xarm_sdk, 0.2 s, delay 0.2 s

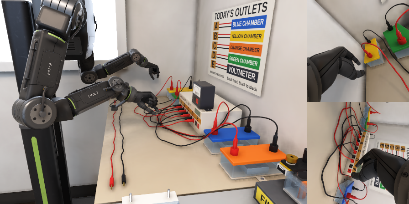R 373 -103 105, 68 -40 -61, 54 84 4, 9, tips 12 24 104, 13 55 105, 6 37 62, -8 34 56, -18 34 49. L 457 417 150, 23 11 -97, -89 -37 -26, 9, tips 13 -24 104, 13 -55 106, 5 -37 62, -9 -34 55, -18 -33 50. Base. Camera 234 -935 410, 15 94 -30, 99 -15 0
right.set_servo_cartesian([372.7, -103.0, 105.1, 176.0, 52.4, 144.4])
right.set_gripper_position(100)
right.move_thumb(12.5, 23.7, 104.4)
right.move_index(12.7, 54.7, 105.3)
right.move_middle(5.5, 36.7, 62.0)
right.move_ring(-8.3, 33.8, 55.7)
right.move_little(-18.3, 33.5, 49.1)
left.set_servo_cartesian([457.5, 416.7, 150.1, -165.1, 0.8, -67.4])
left.set_gripper_position(99)
left.move_thumb(12.8, -24.0, 104.3)
left.move_index(13.0, -54.9, 105.7)
left.move_middle(5.3, -37.0, 61.8)
left.move_ring(-8.5, -34.0, 55.1)
left.move_little(-18.5, -33.4, 49.5)
base.move(0.0, 0.0, 0.0)

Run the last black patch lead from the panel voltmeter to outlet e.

right.set_servo_cartesian([318.6, -196.3, 104.4, 176.0, 51.6, 123.6])
right.set_gripper_position(103)
right.move_thumb(12.3, 23.7, 104.2)
right.move_index(12.4, 54.7, 105.2)
right.move_middle(5.5, 36.7, 62.1)
right.move_ring(-8.1, 34.0, 55.6)
right.move_little(-18.2, 33.5, 49.0)
left.set_servo_cartesian([392.9, 400.2, 136.6, -166.2, 19.4, -70.1])
left.set_gripper_position(96)
left.move_thumb(13.0, -24.1, 104.1)
left.move_index(12.9, -54.7, 105.7)
left.move_middle(5.4, -37.3, 61.8)
left.move_ring(-8.6, -34.4, 54.9)
left.move_little(-18.3, -33.4, 49.6)
base.move(0.2, 0.0, 0.0)
